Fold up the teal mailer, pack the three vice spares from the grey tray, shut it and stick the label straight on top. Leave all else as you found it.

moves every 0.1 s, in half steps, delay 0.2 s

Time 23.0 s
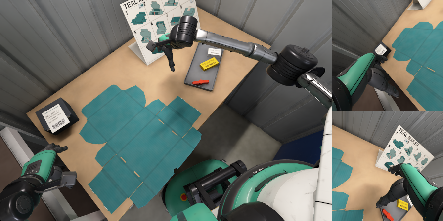C565 R497627370500600500459500591096t515488623i521606624m504606625r487607622l472604602e589595331 L417628264499600500542501409096t515512623i521394624m504394625r487393622l472396602e463631186

hold
L510512521498500502500
L525530553496502504500
L535542576494502503500
L539544582494502503500
L539544582495502506500
L537546582495502506500
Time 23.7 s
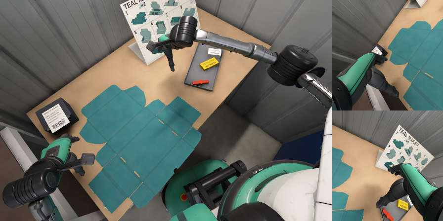C565 R496627370500600500459500591096t515488623i521606624m504606625r487607622l472604602e589595331 L424636278497600496541497409096t515512623i521394624m504394625r487393622l472396602e460629189

L539546582495502506500
L539544582495504506500
L539544582496504504500
L539544582496502504500
L539546582493502505500
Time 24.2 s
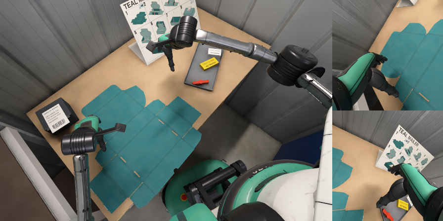C565 R496627370500600500459500591096t515488623i521606624m504606625r487607622l472604602e589595331 L434649299492599490539494408096t515512623i521394624m504394625r487393622l472396602e453628202

L539546582493502505500
L530532563498502504500
L515514530
hold
hold
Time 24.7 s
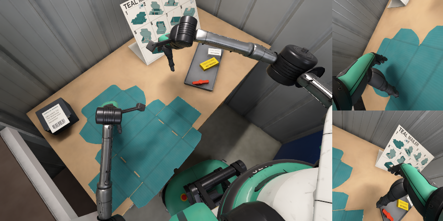C565 R496627370500600500459500591096t515488623i521606624m504606625r487607622l472604602e589595331 L442658316488598486538491408096t515512623i521394624m504394625r487393622l472396602e456632219

hold
hold
B500500501
B497498510
B491494525
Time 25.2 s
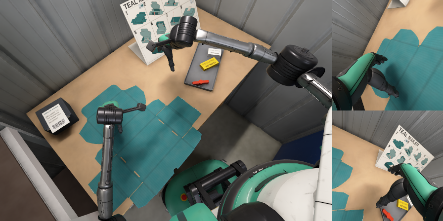C565 R496627370500600500459500591096t515488623i521606624m504606625r487607622l472604602e589595331 L442658316488598486538492408096t515512623i521394624m504394625r487393622l472396602e456633218

B485489541
B481486554
B478483563
B476482568
B476482570
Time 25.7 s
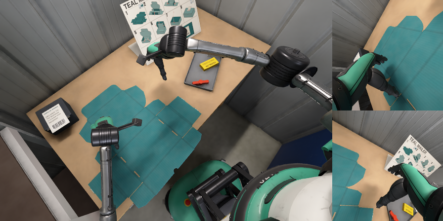C565 R484627353500600500445500583096t515488623i521606624m504606625r487607622l472604602e581595330 L438658290491598485552492415096t515512623i521394624m504394625r487393622l472396602e468633197

B477483567
B480484559
B484487547
B489492533
B494497517
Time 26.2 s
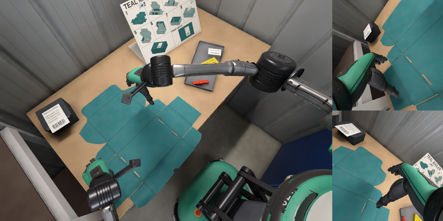C565 R471626325500600500427500569096t515488623i521606624m504606625r487607622l472604602e571595325 L441658254494598483570492429096t515512623i521394624m504394625r487393622l472396602e491633170

hold
hold
hold
hold
hold
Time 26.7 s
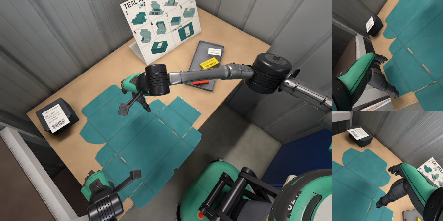C565 R469627322500600500425500567096t515488623i521606624m504606625r487607622l472604602e569595324 L441658250495598483572492431096t515512623i521394624m504394625r487393622l472396602e494633167

hold
hold
hold
R500490500e504478504 L500490500e502494500
R502472498e508442505 L500474500e506480503
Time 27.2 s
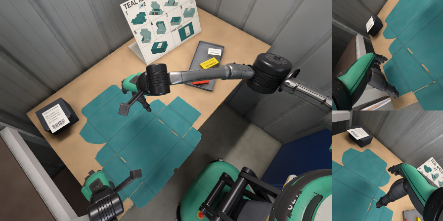C565 R469627322500600500425500567096t515488623i521606624m504606625r487607622l472604602e569595324 L441658250495598483572492431096t515512623i521394624m504394625r487393622l472396602e494633167

R502454498e510414501 L500456500e508464505
R502446498e508408497 L502448498e508456505
R502448500e507416495 L502448498e508458505
R500456502500500500500e507426493 L500456500500500500500e508460505
R500470502e505436492 L500468502e512462503
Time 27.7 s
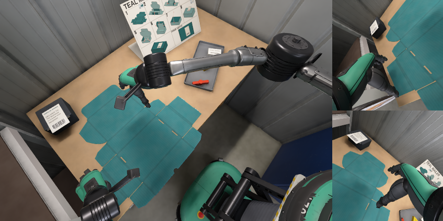C565 R469617322500600500425500566096t515488623i521606624m504606625r487607622l472604602e571580325 L441648250495598483572492431096t515512623i521394624m504394625r487393622l472396602e495626168

R500488502e503452492 Le512474503
Re502476498
R500504500
hold
L498496500
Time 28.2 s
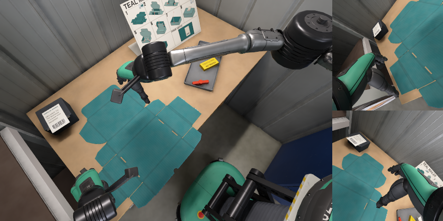C565 R469612322500600500425500566096t515488623i521606624m504606625r487607622l472604602e572565323 L442643250495598483572492431096t515512623i521394624m504394625r487393622l472396602e497619169

hold
R500498496498500500500
R497504486492502503500
R491514469479504508500
R487520451467504513500e504518502
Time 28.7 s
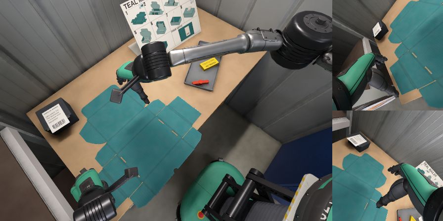C565 R469612322500600499425501567096t515488623i521606624m504606625r487607622l472604602e572565323 L441643250495598483572492431096t515512623i521394624m504394625r487393622l472396602e497619169

R482522434452508518500e506520505
R480520416438514520500e508528505
R477514403424518521500e512538505
R476498395409524524500e514544505
R476482395396532520500e518552504
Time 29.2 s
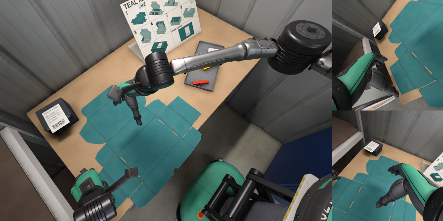C565 R463617300481586453431522569096t515488623i521606624m504606625r487607622l472604602e573573324 L441643250495598483572492431096t515512623i521394624m504394625r487393622l472396602e497619169

R479460406382538515500e520556502
R479442426371544510500e524560500
R480430456359550505500e528560501
R483426492350554498500e530564497
R487430535342554493500e533566493
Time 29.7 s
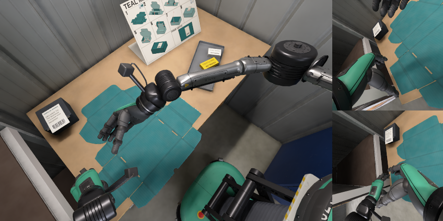C565 R455603277444499417445576535096t515488623i521606624m504606625r487607622l472604602e578587324 L441643250495598483572492431096t515512623i521394624m504394625r487393622l472396602e497619169

R491446575336554491500
R498468608332554490500
R508490633334554493500
R518512652339558499500e528554479
R531536660347562504500e523550474
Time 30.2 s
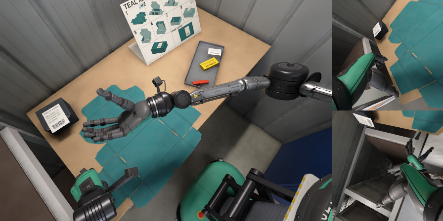C565 R452589302421441517443559443096t515488623i521606624m504606625r487607622l472604602e587604321 L441643250495598483572492431096t515512623i521394624m504394625r487393622l472396602e497618169

R546562655355564507500e519550470
R561590638363564505500e517548467
R574616613371566504500e517544465
R583630584379566503500e517540465
R590634553390564500500e517536467
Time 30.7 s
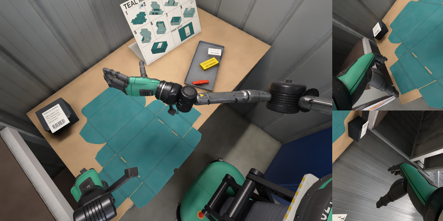C565 R468611342460520589409479464096t515488623i521606624m504606625r487607622l472604602e592616313 L441643250495598483572492431096t515512623i521394624m504394625r487393622l472396602e497619169

R592632525400562497500e517532469
R590620502410558494500e515528471
R584606486420552493500e515524473
R575590475430546492500e512520475
R565572472443540491500e510516479
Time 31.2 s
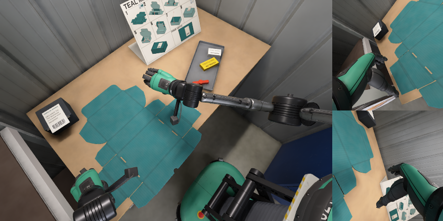C565 R493647346502587549410480538096t515488623i521606624m504606625r487607622l472604602e597624306 L441643250495598483572492431096t515512623i521394624m504394625r487393622l472396602e497619169

R555554471455532490500e507514485
R543538474465526491500e505510488
R530526481474518494500
R515512489486510497500
R507504495
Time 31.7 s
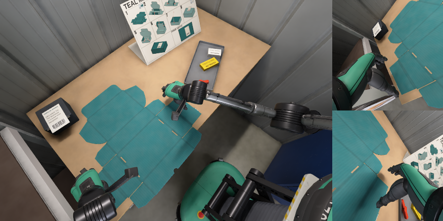C565 R507662337516598508424507565096t515488623i521606624m504606625r487607622l472604602e600628302 L441643250495598483572492431096t515512623i521394624m504394625r487393622l472396602e497619169

R502500500
hold
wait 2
L492506503e503506510
L475524510e512516527
L460548518502502500500e520528544
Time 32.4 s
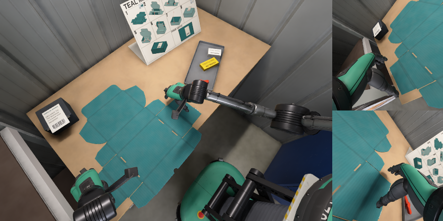C565 R508662337517598506425508566096t515488623i521606624m504606625r487607622l472604602e600628301 L441643250495598483572492431096t515512623i521394624m504394625r487393622l472396602e497619169

L456570522502504500500e529532555
L466578521500506500500e531532555
L480564516498504502500e526522543
L493538509498502502500e516512524
hold
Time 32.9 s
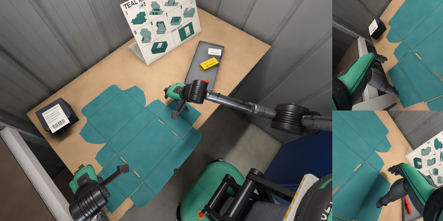C565 R508662337517598506425508566096t515488623i521606624m504606625r487607622l472604602e600628301 L432658255495599483570491429096t515512623i521394624m504394625r487393622l472396602e504626182

hold
hold
hold
R500508500 L500508498
R500522498 L500522498
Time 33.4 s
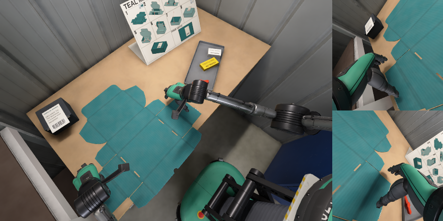C565 R508662337517598506425508566096t515488623i521606624m504606625r487607622l472604602e600628301 L432661256495598483570491429096t515512623i521394624m504394625r487393622l472396602e504626183

R500534496 L502534498
R502538496 L502536498
R502530496 L502528496
R501516494 L504516496
R501508490 L508508499
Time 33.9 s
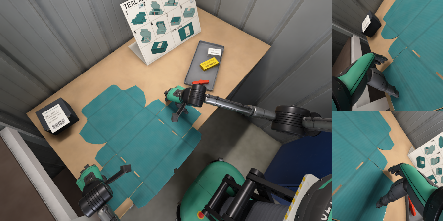C565 R508669336517598506425509566096t515488623i521606624m504606625r487607622l472604602e601629300 L432668255495598483570491429096t515512623i521394624m504394625r487393622l472396602e506628182

R503504488 L512502499
R511502489 L522502500
R525502494 L534502505
R540502502 L545502510
R549504509498500498500 L551502513
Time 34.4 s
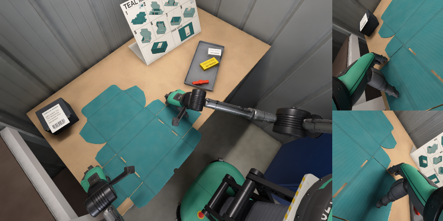C565 R509671334516598506425508566096t515488623i521606624m504606625r487607622l472604602e604630298 L435670255494598483570492429096t515512623i521394624m504394625r487393622l472396602e509629181

R555504513 L555504515
R557504515 L557504515
R557502515 L557506515
R555498515 L553506515
R551496513m500498501 L549506515
